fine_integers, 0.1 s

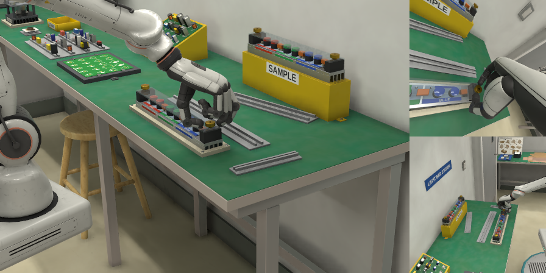R 480 -213 60, 0 -9 -100, 71 -70 6, 15, tips 25 41 154, 24 93 157, 9 62 105, -14 57 94, -30 55 85. Base. Camera -588 -1281 688, 64 66 -39, 71 -71 -3
48047,-21310,6028,28235,11769,-549,1479,2473,4121,15426,2417,9274,15702,877,6186,10531,-1385,5747,9363,-2995,5518,8458,0,0,0

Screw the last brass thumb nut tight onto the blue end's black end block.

48097,-21408,6079,27447,13554,-293,1435,2444,4094,15440,2387,9229,15690,863,6146,10499,-1390,5755,9383,-2975,5559,8421,10,6,-3
